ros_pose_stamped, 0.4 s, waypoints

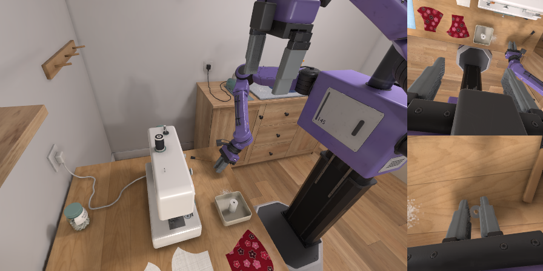R 464 -204 27, 50 3 -87, 5 -100 0, 19. L 548 73 597, 0 0 -100, 0 -100 0, 94. Camera 774 369 711, -28 -75 -60, -95 30 7
right_pose: {position: {x: 0.4635, y: -0.2036, z: 0.0274}, orientation: {x: -0.966, y: -0.025, z: -0.259, w: 0.007}}
right_gripper: {position: 0.0187}
left_pose: {position: {x: 0.5479, y: 0.0735, z: 0.5968}, orientation: {x: -1.000, y: 0.001, z: -0.001, w: 0.000}}
left_gripper: {position: 0.0940}

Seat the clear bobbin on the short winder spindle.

right_pose: {position: {x: 0.4867, y: -0.2049, z: 0.1516}, orientation: {x: -0.965, y: -0.025, z: -0.259, w: 0.007}}
right_gripper: {position: 0.0093}
left_pose: {position: {x: 0.5476, y: 0.0735, z: 0.5970}, orientation: {x: -1.000, y: 0.000, z: -0.001, w: 0.000}}
